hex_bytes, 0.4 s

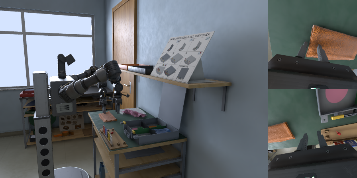R -132 458 1545, -3 100 7, 37 7 -92, 32. L -298 576 1906, 7 98 -16, 41 -17 -89, 35. Base. Camera 1381, 0 17 99, 100 -1 0

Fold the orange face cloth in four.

800800800800800800B487FC80781E800800800AFA800800800
